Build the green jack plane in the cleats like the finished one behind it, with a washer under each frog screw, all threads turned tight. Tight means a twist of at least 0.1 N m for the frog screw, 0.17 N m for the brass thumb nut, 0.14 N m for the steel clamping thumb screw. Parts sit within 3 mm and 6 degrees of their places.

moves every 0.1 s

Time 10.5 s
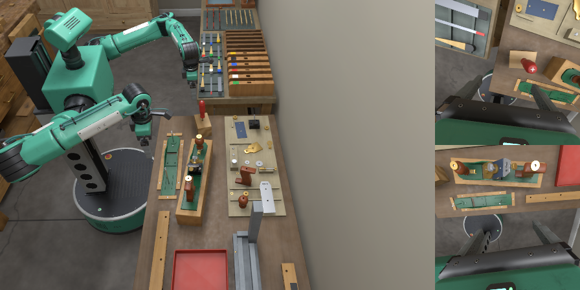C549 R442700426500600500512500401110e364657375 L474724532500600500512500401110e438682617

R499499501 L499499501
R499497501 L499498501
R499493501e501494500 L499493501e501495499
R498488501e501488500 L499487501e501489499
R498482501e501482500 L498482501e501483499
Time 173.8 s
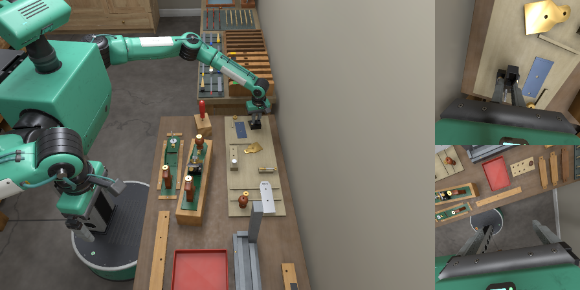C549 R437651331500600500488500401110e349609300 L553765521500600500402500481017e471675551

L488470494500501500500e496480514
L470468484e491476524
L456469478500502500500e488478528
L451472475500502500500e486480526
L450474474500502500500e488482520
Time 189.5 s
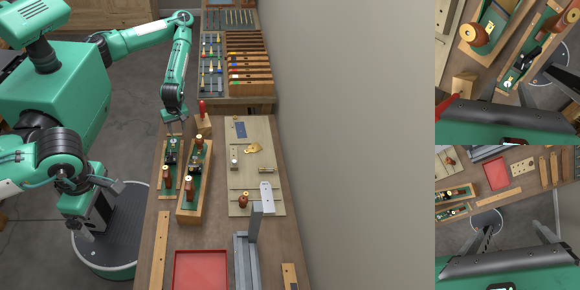C549 R437651331500600500488500401110e349609300 L460737481500600499409500458048e461658571

L529478547501470500500
L530478547501470500500
L530478547501470500500e464488533
L529478546500471500500
L527479544500472500500
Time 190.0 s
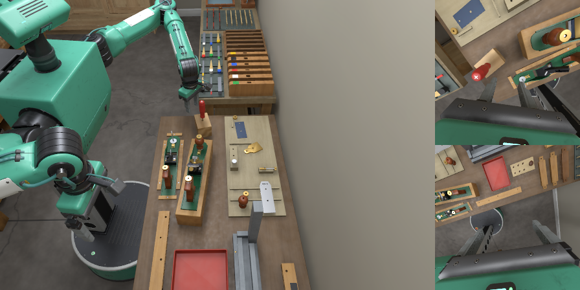C549 R437651331500600500488500401110e349608299 L476725507500600499446499416048e441652591

L523483539501475500500
L518489530501481500500
L510499515501490500500
L503506505
hold
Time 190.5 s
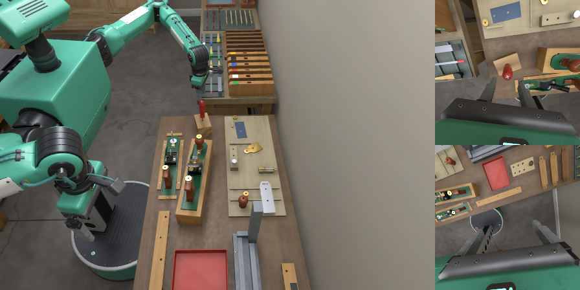C549 R437651331500600500488500401110e349609300 L484722520499600500472500404048e434653596

L499501500500500499500
hold
hold
hold
hold
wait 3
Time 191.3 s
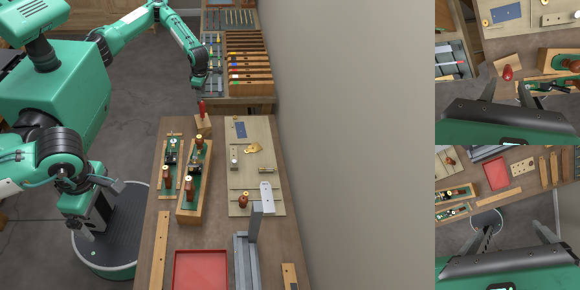C549 R437651331500600500488500401110e349609300 L484723519500600500472500404048e433653596

L500510500500501501500
L501521499501502502500
L500527499
Re501499501 L499529500e506506496
L498529501e505506497
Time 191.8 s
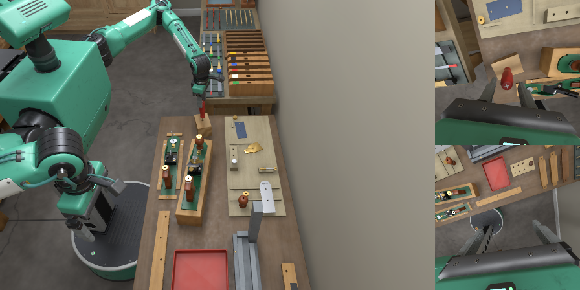C549 R437651331500600500488500401110e349609300 L485734519498600501471500404048e437656594

L499527501e506506496
L499522500e505506497
L499516500
L499508500
hold
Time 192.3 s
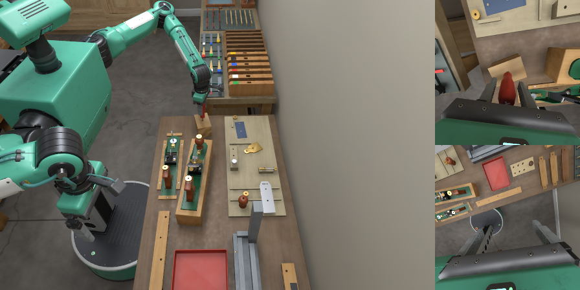C549 R437651331500600500488500401110e349609300 L485744519498600501471500404048e439658593

hold
hold
L499499500500500500460
L499499500500500500460
L499499501500500500460
L499500501499500500473
